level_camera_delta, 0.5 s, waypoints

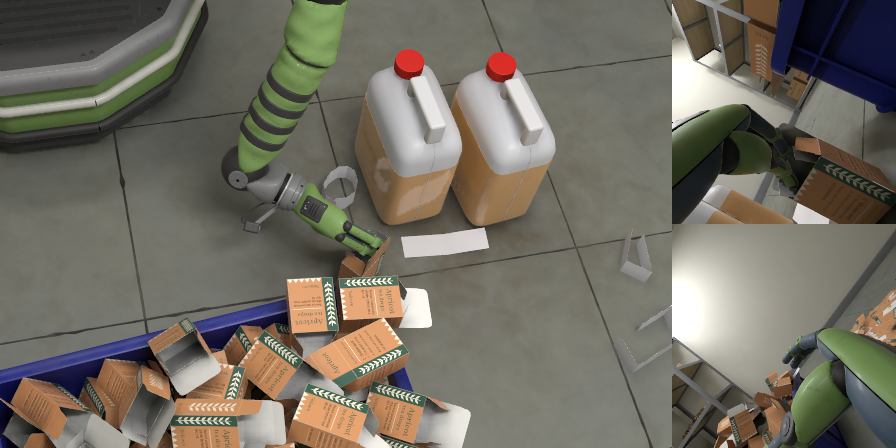R -491 1484 729, 95 -9 -31, -32 -20 -93, 118, tips 15 -28 141, 23 110 144, 6 110 144. L 226 1655 918, 75 66 6, -52 53 67, 1, tips 16 -35 146, 23 -51 144, 6 -51 144. Camera 1765, 9 86 50, 99 -10 0

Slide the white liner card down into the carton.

R500500500 L500500500500500500511t499507501i500496499m500496499
